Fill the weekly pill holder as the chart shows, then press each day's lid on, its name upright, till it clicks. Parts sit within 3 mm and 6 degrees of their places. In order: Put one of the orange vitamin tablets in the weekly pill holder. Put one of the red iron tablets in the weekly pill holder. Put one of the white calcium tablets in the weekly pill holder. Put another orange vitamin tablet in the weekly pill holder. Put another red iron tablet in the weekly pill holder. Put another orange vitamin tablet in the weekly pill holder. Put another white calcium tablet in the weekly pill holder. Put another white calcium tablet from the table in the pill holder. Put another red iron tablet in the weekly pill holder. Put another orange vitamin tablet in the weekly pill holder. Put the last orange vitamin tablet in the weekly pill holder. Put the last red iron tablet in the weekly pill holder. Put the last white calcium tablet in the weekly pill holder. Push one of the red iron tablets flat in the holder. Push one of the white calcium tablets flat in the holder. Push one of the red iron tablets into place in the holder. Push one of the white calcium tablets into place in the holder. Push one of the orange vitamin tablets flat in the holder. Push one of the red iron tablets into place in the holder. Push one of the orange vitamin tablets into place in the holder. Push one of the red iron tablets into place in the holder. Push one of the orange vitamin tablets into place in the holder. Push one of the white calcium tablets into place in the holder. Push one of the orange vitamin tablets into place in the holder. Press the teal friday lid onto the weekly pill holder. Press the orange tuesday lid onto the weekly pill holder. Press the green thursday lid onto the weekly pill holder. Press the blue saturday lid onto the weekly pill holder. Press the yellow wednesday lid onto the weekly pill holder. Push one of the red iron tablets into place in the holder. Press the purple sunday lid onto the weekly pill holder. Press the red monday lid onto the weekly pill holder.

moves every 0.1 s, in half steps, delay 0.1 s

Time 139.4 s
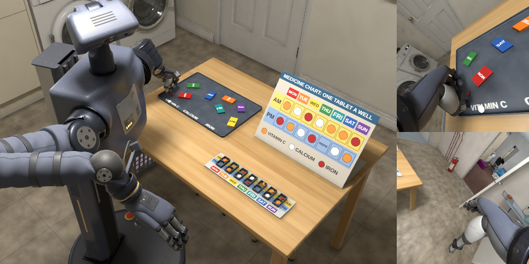C542 R479713402500600500594500467096t515488623i521606624m504606625r487607622l472604602e376662404 L471802661500600500454500411008t518470607i518436608m507457574r490460566l478461560e391744597

hold
hold
hold
hold
L501518496
L501536496
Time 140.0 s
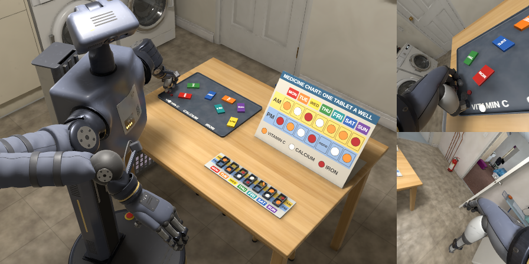C542 R479713402500600500594500467096t515488623i521606624m504606625r487607622l472604602e376662404 L470802662500600500454500411008t518470607i518436608m507457574r490460566l478461560e391744596

L500538498
L500528500
L500518500
L500512500
hold
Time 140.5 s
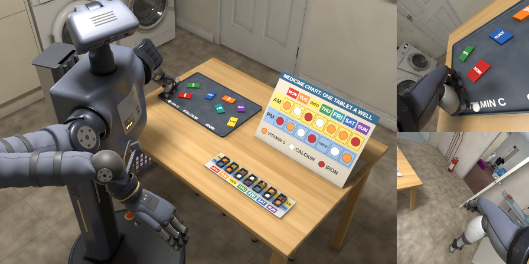C542 R479713402500600500594500467096t515488623i521606624m504606625r487607622l472604602e376662404 L470810661500600500454500411008t518470607i518436608m507457574r490460566l478461560e393748594

hold
Lt500496500i500504500
Lt500495500i500505500
Li500505500
Li501505501
